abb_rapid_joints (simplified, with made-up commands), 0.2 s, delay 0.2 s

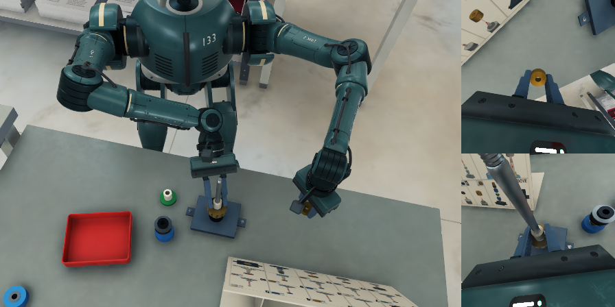R joints 113 6 -112 103 -124 72 105, 519 53 94, 77 7 -64, 8 -100 -1, 26. L joints 119 34 -123 69 118 -86 143, 562 273 115, -1 0 -100, -89 -45 1, 29. Torso joints 244. Base. Camera 964 -27 1037, -53 12 -84, 11 99 7
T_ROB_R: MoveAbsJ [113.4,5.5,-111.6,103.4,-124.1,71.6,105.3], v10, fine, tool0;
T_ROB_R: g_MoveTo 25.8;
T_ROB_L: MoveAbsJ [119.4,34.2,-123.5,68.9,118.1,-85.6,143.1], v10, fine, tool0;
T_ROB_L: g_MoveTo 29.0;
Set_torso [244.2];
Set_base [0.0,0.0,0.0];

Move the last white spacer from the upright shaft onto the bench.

T_ROB_R: MoveAbsJ [113.9,5.7,-111.2,103.4,-123.4,71.7,104.8], v30, fine, tool0;
T_ROB_R: g_MoveTo 13.2;
T_ROB_L: MoveAbsJ [119.4,34.2,-123.5,68.9,118.1,-85.6,143.2], v10, fine, tool0;
T_ROB_L: g_MoveTo 20.1;
Set_base [-0.2,0.0,0.0];
